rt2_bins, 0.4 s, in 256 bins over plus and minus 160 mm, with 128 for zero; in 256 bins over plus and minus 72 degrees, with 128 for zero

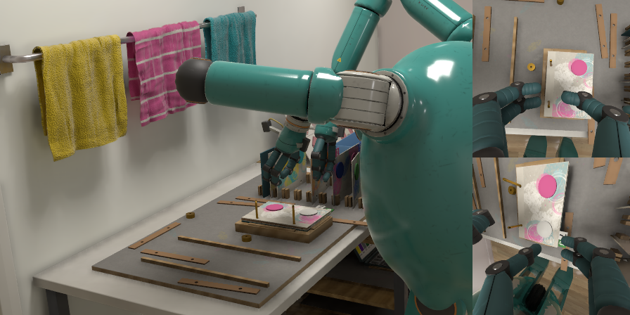R 357 -17 133, -7 39 -92, 36 -84 -39, 30, tips 0 -24 145, 12 23 146, -12 23 146. L 366 123 151, 37 11 -92, 26 -97 -1, 27, tips 0 23 130, 12 -21 131, -12 -21 131. Base. Camera -787 1270 655, 72 -64 -26, -67 -73 -7

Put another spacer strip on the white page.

0 128 129 170 118 122 142 194 128 128 128 128 128 128 128 128 128 128 128 128 128 128 128 200 128 128 128 128 128 128 128 128 128 128 128 128
